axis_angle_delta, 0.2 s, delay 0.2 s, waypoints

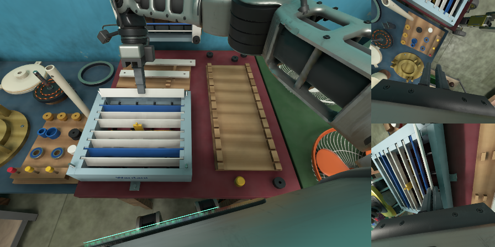R 470 29 92, -41 10 -91, 88 -21 -42, 3. L 340 349 277, 0 0 -100, -100 0 0, 13. Base. Head -13 57. Camera 108 -16 440, 52 -12 -84, -23 -97 0

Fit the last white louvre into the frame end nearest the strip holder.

right position: -0.2 0.0 -0.5; rotation: 0.00 -1.00 -0.07 0.9; gripper: 0.0
left position: 0.0 0.0 0.0; rotation: -0.33 0.94 -0.09 0.7
base: 0.0 0.0 0.0
